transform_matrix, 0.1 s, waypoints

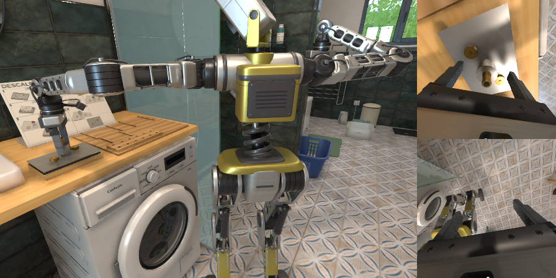R 241 -329 1130, 0 0 -100, 0 -100 0, 110. L 5 697 955, 0 0 -100, -94 -34 0, 95. Base. Camera -744 217 1257, 93 -5 -37, -6 -100 -2
right matrix: 1.000 0.000 0.001 0.241 0.000 -1.000 0.001 -0.329 0.001 -0.001 -1.000 1.130; gripper: 0.110
left matrix: 0.344 -0.939 0.000 0.005 -0.939 -0.344 -0.001 0.697 0.001 0.000 -1.000 0.955; gripper: 0.095
base: 0.000 0.000 0.000

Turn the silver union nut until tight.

right matrix: 1.000 -0.006 0.001 0.241 -0.006 -1.000 0.001 -0.329 0.001 -0.001 -1.000 1.130
left matrix: 0.344 -0.939 0.001 0.005 -0.939 -0.344 0.000 0.697 0.000 -0.001 -1.000 0.955; gripper: 0.110
base: 0.000 0.000 -0.001
